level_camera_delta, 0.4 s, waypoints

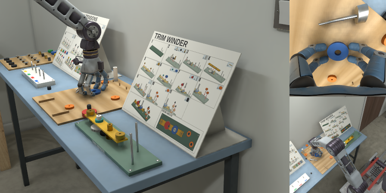R -223 507 1418, 0 100 1, 48 0 88, 50, tips 19 -33 132, 18 33 133, -18 33 132, -18 -33 132. Base. Camera 1335, -2 35 94, 100 4 0

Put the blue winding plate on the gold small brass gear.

R500502500500500500490t500505499i500495499m500495499r500505499 B500500500
